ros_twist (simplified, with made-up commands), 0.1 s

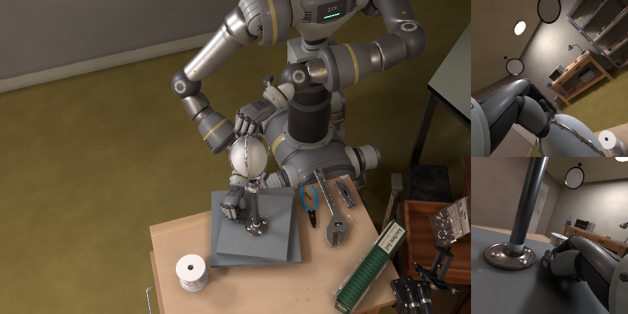R 449 -411 38, 61 -9 -79, 48 -75 45, 0, tips 29 55 85, 17 36 53, 5 34 54, -8 31 48, -19 32 46. L 467 -380 466, 22 -50 -84, -23 81 -54, 0, tips 18 -38 67, 14 -40 105, 5 -37 63, -8 -34 56, -19 -33 50. Camera 1321 -574 1479, -61 13 -78, 30 95 -8

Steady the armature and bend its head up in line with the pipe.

right_twist: {linear: {x: 0.000, y: 0.000, z: 0.000}, angular: {x: 0.00, y: 0.00, z: 0.00}}
right_gripper: {position: 0.000}
right_thumb: {thumb_x: 0.000, thumb_y: 0.000, thumb_z: 0.000}
right_index: {index_x: 0.000, index_y: 0.000, index_z: 0.000}
right_middle: {middle_x: 0.000, middle_y: 0.000, middle_z: 0.000}
right_ring: {ring_x: 0.000, ring_y: 0.000, ring_z: 0.000}
right_little: {little_x: 0.000, little_y: 0.000, little_z: 0.000}
left_twist: {linear: {x: 0.035, y: 0.030, z: 0.002}, angular: {x: 0.00, y: 0.00, z: 0.00}}
left_gripper: {position: 0.000}
left_thumb: {thumb_x: 0.000, thumb_y: 0.000, thumb_z: 0.000}
left_index: {index_x: 0.000, index_y: 0.000, index_z: 0.000}
left_middle: {middle_x: 0.000, middle_y: 0.000, middle_z: 0.000}
left_ring: {ring_x: 0.000, ring_y: 0.000, ring_z: 0.000}
left_little: {little_x: 0.000, little_y: 0.000, little_z: 0.000}
